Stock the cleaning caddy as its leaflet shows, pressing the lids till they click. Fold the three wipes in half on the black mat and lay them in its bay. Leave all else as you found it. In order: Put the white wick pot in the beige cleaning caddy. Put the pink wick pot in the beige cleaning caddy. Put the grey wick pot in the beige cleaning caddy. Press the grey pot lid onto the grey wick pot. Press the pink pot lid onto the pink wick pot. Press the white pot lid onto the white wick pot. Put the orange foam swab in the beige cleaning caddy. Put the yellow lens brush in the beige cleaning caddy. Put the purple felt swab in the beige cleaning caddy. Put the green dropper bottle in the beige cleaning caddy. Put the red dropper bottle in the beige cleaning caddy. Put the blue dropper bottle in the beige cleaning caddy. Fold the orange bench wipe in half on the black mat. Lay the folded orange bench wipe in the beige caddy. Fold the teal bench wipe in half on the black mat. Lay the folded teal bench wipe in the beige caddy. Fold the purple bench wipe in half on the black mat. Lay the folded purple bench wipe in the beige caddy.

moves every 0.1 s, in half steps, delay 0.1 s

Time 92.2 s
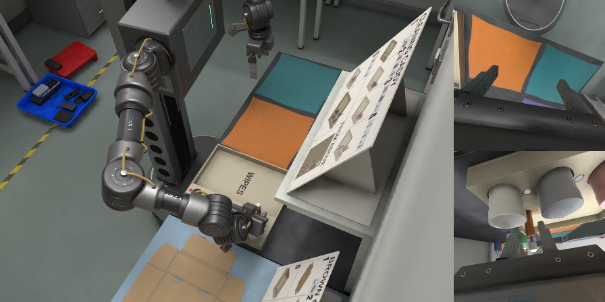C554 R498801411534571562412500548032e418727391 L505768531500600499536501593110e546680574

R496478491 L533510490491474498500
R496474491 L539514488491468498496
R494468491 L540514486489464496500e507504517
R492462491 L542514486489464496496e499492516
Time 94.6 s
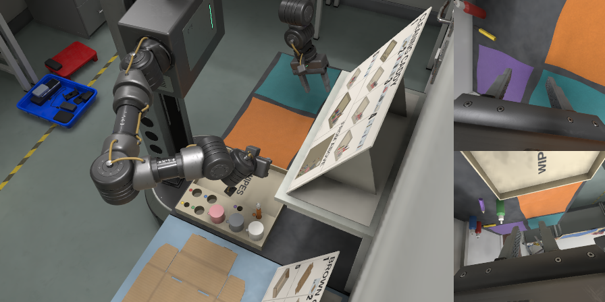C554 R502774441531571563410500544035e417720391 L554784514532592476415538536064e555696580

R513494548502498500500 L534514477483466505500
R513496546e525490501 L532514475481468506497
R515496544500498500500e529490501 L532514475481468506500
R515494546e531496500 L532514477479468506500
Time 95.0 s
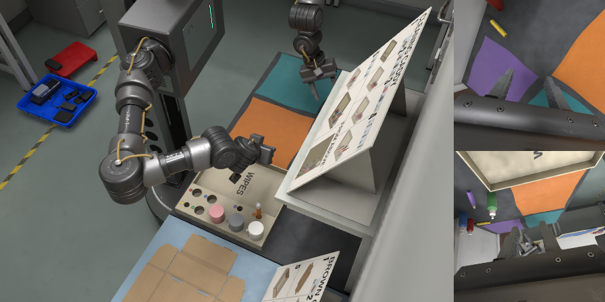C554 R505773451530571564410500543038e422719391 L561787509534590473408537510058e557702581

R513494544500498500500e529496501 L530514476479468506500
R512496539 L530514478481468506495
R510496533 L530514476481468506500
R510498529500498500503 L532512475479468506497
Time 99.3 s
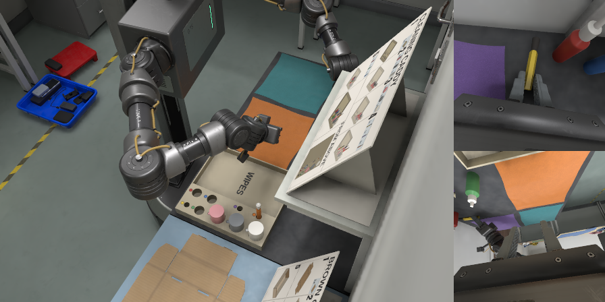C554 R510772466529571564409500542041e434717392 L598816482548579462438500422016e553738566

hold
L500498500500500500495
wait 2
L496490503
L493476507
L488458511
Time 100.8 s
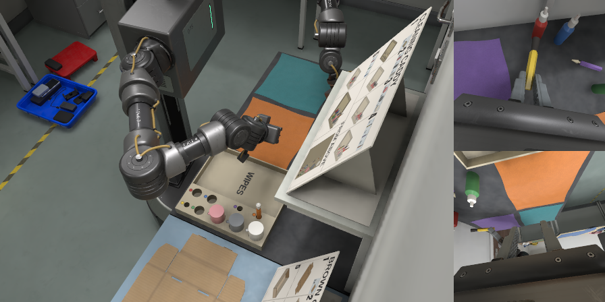C554 R510772466529571564409500541041e434717392 L579795493536578450419500442015e561723587

L419470514500540502500e505478534
L420476505500540500500
L422480499500540500500
L421482491500540500500
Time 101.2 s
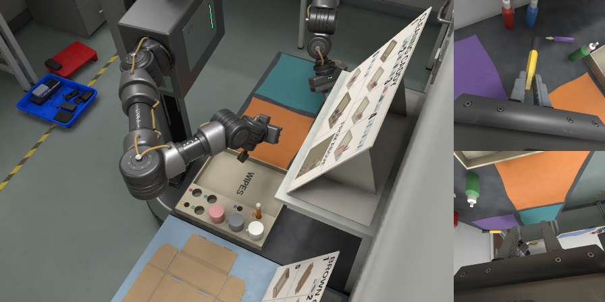C554 R510772466529571564409500542041e434717392 L563789496521579442406500466015e562718595

L422486485500540502500
L421488479500540502500
L420490475500538500500
L422490474500538500500
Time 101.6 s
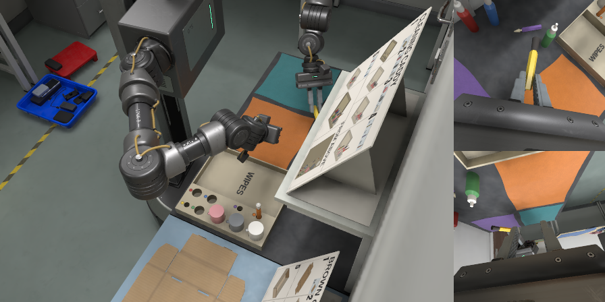C554 R510772466529571564409500542041e434717392 L547786493504579439400500494015e562717593

L422490478500538500500
L424490478500538500500e491488463
L427490480500536500500
L437492482500532502500
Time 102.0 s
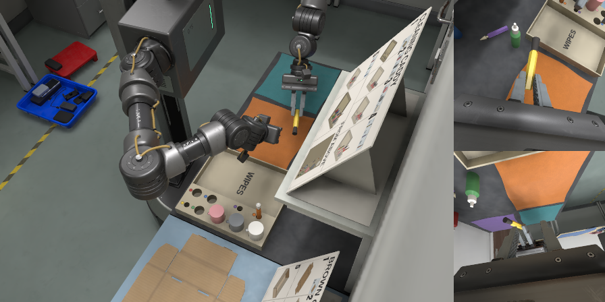C554 R510772466529571564409500542041e434717392 L531784488488579440402501521015e561715587

L448494486500526502500
L464496491500518500500
L475496495500512500500
hold
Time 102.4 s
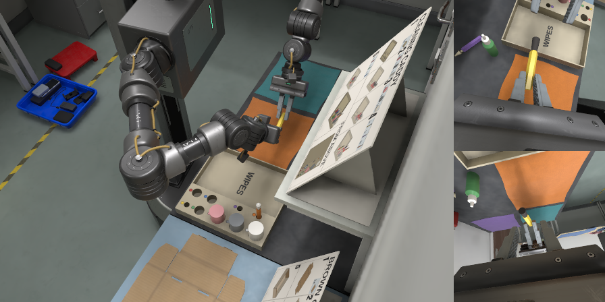C554 R510772466529571564409500542041e434717392 L520783485476579443408500539015e559714580

L496498499
hold
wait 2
R503506507500500500497
R507514515500498500495
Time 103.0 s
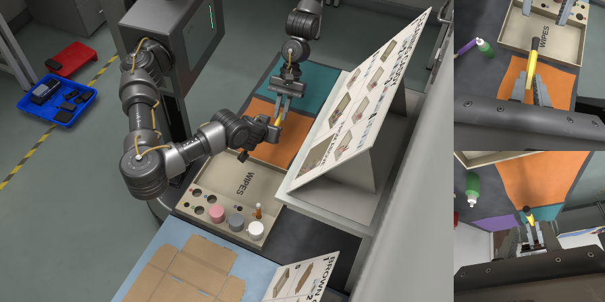C554 R510772466529571564409500542041e434717392 L518783485475579444409500541015e559714580

R511526524
R514532530
R515536534
R515534534
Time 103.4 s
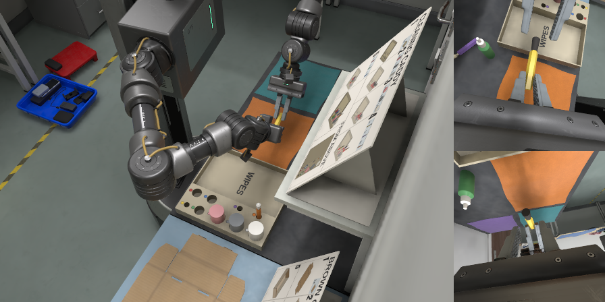C554 R512776471528571564409500541036e439720393 L518783485475579444409500541015e559714580

R514530530
R510526522
R507520517
R505514515
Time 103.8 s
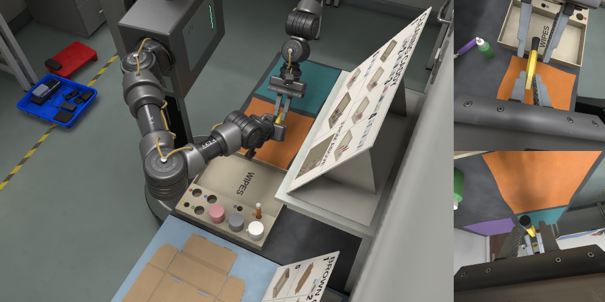C554 R515783477528571564409500541036e445723394 L518783485475579444409500541015e559714580

R504508509
hold
hold
hold
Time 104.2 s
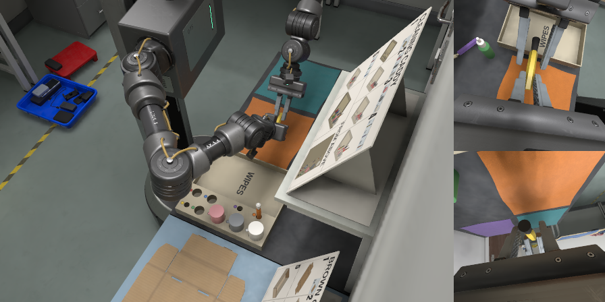C554 R516785479528571564409500541036e448724395 L518783485475579444409500541015e559714580

R498500500500500500495
hold
R500500500
R500500500500500500495
hold
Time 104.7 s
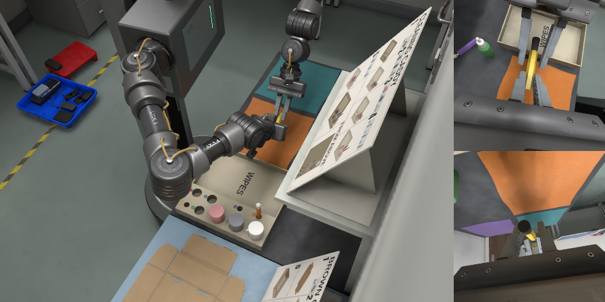C554 R515785479528571564409500541026e448725395 L518783485475579444409500541015e559714580

R500500500500500500495
hold
R500498500500500500495
hold
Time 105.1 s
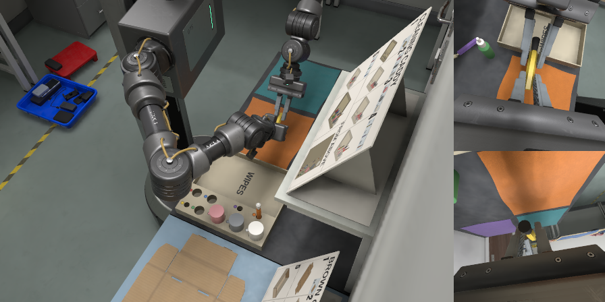C554 R515785478528571564409500541016e448725395 L518783485475579444409500541015e559714580

R500500500500500500495
R500500500
R500500500500500500495
hold
hold
L500500500500500500525
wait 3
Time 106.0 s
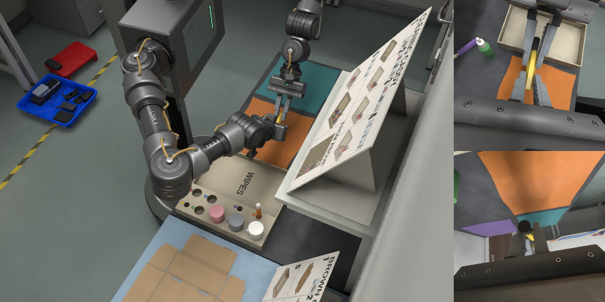C554 R516785478528571564409500541015e448725395 L518783485475579444409500541015e559714580

hold
hold
hold
hold
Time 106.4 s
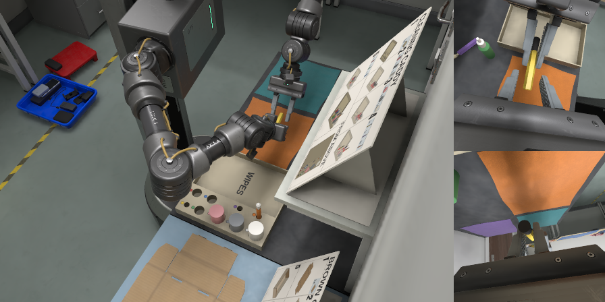C554 R516785478528571565409500541015e448725395 L518783485475579444409500541040e559714580

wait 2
R496498491e491494496
R490494478e478490490
R482490461e459492488
R476488448499498496500e445492488 L498500500
R470486441496492491500e437490488
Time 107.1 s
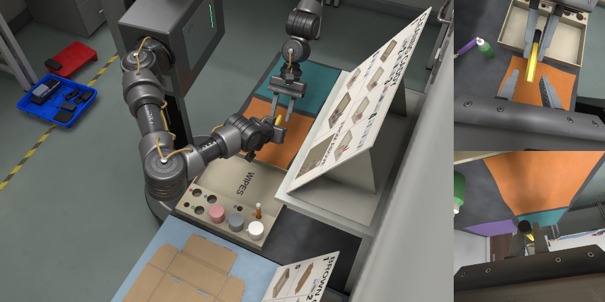C554 R514784474529571564409500541015e443723394 L519783485475579444409500541040e559714579

R470482441491484483500
R470490451488478478500
R474490462487476476500
R478492470485476474500
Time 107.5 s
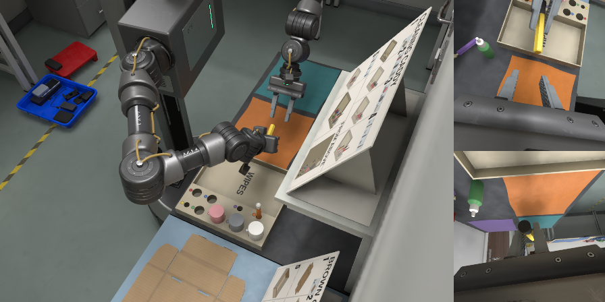C554 R508781462530571564406512531015e430721391 L518783485475579444409500541040e559714579

R478492470485476474500
R478492470485476474500
R478492470487476474500
R478494470487476474500
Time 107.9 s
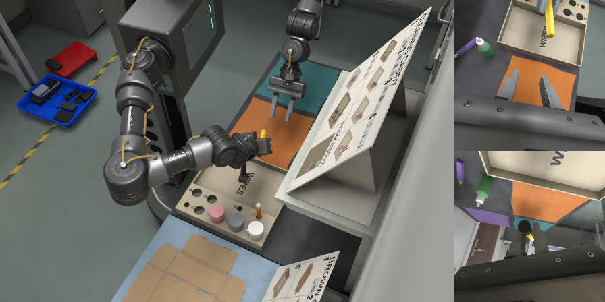C554 R503780456532572562406531513015e422721391 L518783485475579444409500541040e559714580

R478494470485476474500
R476494470485476474500
R474494472485476474500
R472494471483476475500
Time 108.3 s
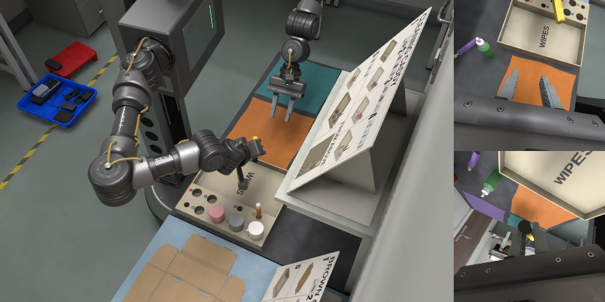C554 R498778449535572560413549493015e413721391 L518783485475579444409500541040e559714580

R470494471483476475500
R470496471483476475500
R468498474483476475500
R466500474483476475500
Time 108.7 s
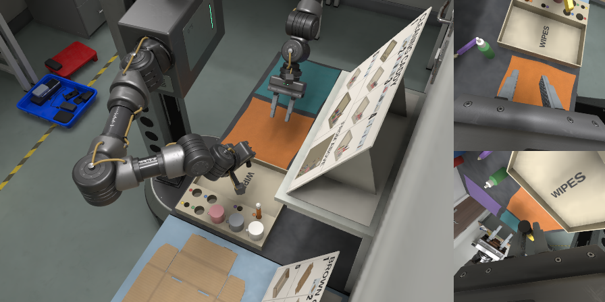C554 R492777443538572558426561473015e404722392 L518783485475579444409500541040e559714580

R464500474481476475500
R464500474481476477500
R464500474479476478500
R462502475479478476500
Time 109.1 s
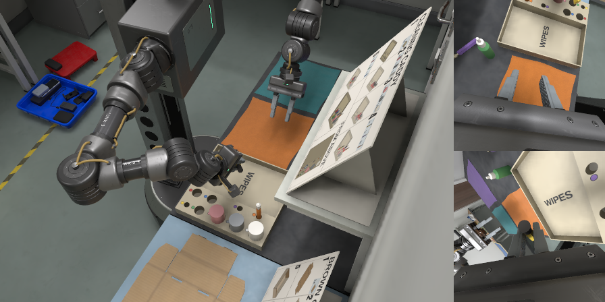C554 R486777438541572556444568453015e394724394 L518783485475579444409500541040e559714580

R462502475481478475500
R461502477481478477500
R461502477479476478500
R461504479479476476500e451518522
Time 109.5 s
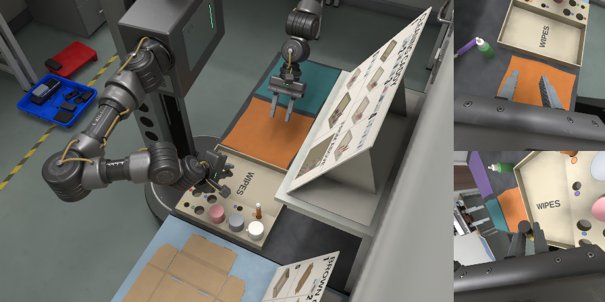C554 R478778433545572552465568436015e383725398 L518783485475579444409500541040e559714580

R464504481479478478500
R464504483479478478500
R462506483477476478500
R461510487477476478500
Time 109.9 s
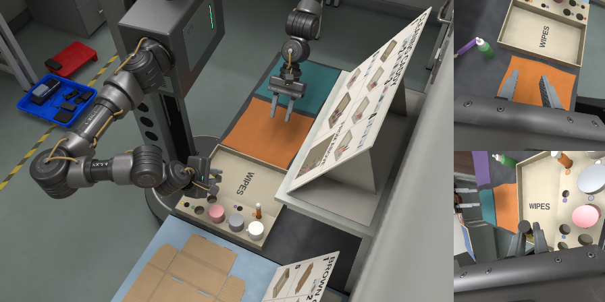C554 R470778428549572549487562422015e373728402 L518783485475579444409500541040e559714580

R461510489478476480500
R464512491478476480500
R464512493478478480500
R465514497476478480500e461514530
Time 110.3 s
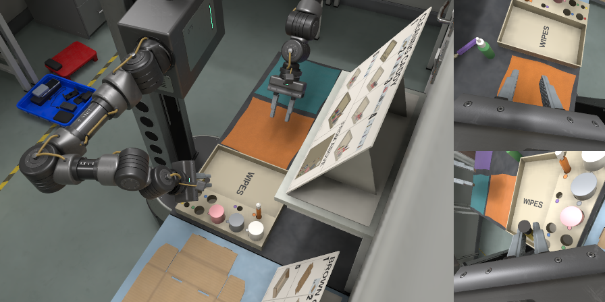C554 R462781426552572546510549413015e365730408 L518783485475579444409500541040e559714580

R463516499476476480500e462516534
R465516499476476482500
R465516499476478482500
R465518501474478483500
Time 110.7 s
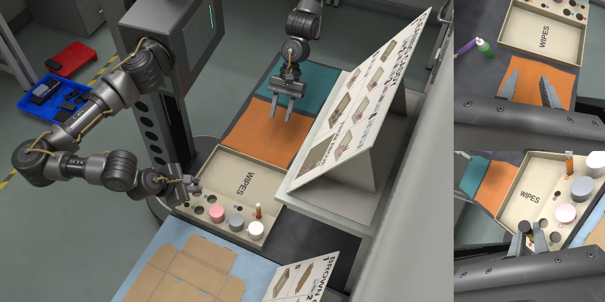C554 R455784425555572543530531410015e357732414 L518783485475579444409500541040e559714580

R464518501476476480500
R466516503476478482500
R470516502480482483500
R480524500486486489500e481512526
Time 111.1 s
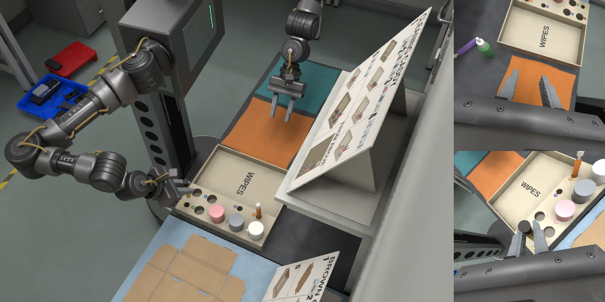C554 R448787425558571540547510412015e349734421 L518783485475579444409500541040e559714580

R487532498491490494500e492512512
R494534499e499512504
R498528500e500508502
R500514500e502502498
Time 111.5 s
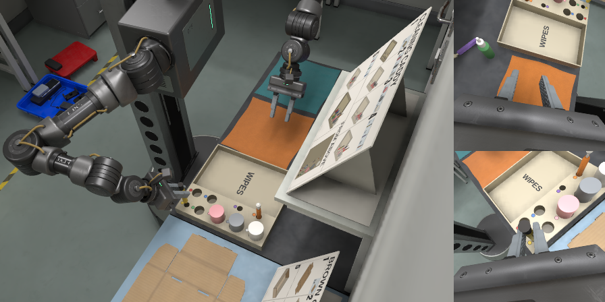C554 R444793425559571539554501416015e347736425 L518783485475579444409500541040e559714580

hold
hold
hold
hold
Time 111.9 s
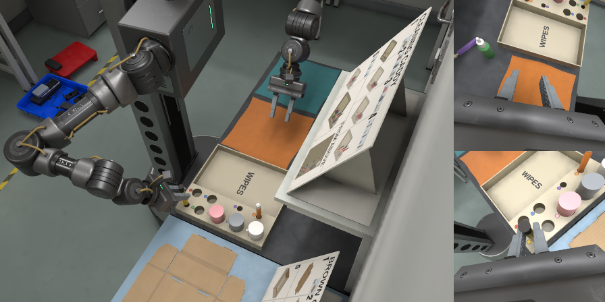C554 R444795425559571538554501416015e347736424 L518783485475579444409500541040e559714580

R500504500
R500510502
R502512502
R502510500
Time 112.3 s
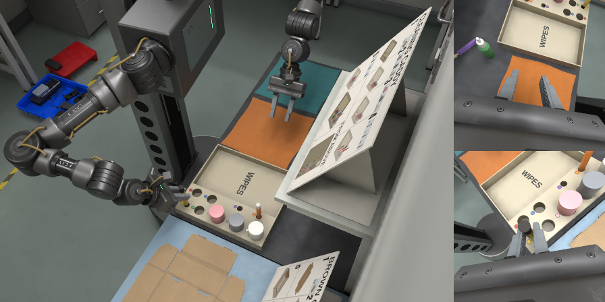C554 R444796425559571539554501416015e347736424 L518783485475579444409500541040e559714580

R500508500
R498508500
hold
R500502500
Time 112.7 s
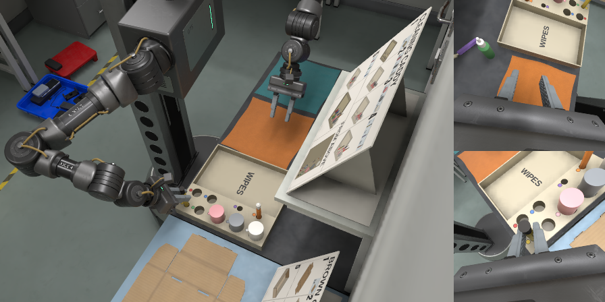C554 R444798425559571538554501416015e347737424 L518783485475579444409500541040e559714580

hold
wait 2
R500504502
R500510502
R500516500
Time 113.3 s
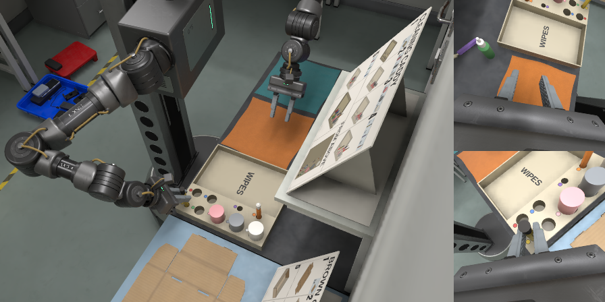C554 R445799425559571538554501416015e348737424 L518783485475579444409500541040e559714580

R500516500
R500514500
R500514500
hold
